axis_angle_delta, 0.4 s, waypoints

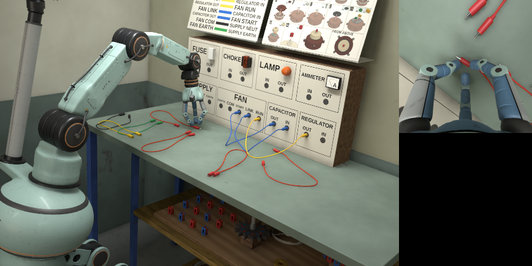R 591 37 32, 5 -19 -98, -26 94 -20, 20, tips 0 -18 146, 15 9 147, -16 9 146. Base. Camera -693 -1259 630, 67 66 -34, 72 -69 7

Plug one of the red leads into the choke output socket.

position: -0.3 -0.3 -1.2; rotation: -0.22 0.27 -0.94 0.3; gripper: 2.1; thumb: 0.0 0.1 0.1; index: 0.0 0.0 0.0; middle: 0.0 0.1 0.0
base: 0.0 0.0 0.0
